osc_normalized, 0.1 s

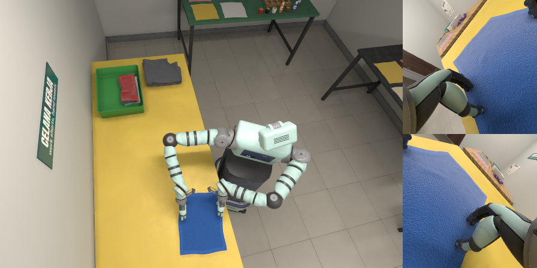R 510 -347 15, 0 1 -100, 95 33 0, 44, tips 13 11 104, 18 68 105, 3 67 106. L 435 -140 15, 0 0 -100, -95 -32 0, 44, tips 12 -11 105, 18 -67 105, 4 -67 105. Base. Camera 806 -298 1532, -50 -4 -87, -24 97 9

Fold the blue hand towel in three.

[0.000, 0.000, 0.000, 0.000, 0.000, 0.000, -0.08, 0.003, 0.016, 0.001, -0.002, -0.017, 0.000, 0.000, -0.015, -0.001, 0.000, 0.000, 0.000, 0.000, 0.000, 0.000, -0.07, -0.002, -0.018, 0.001, 0.001, 0.018, 0.003, -0.001, 0.019, -0.002, 0.000, 0.000, 0.000]
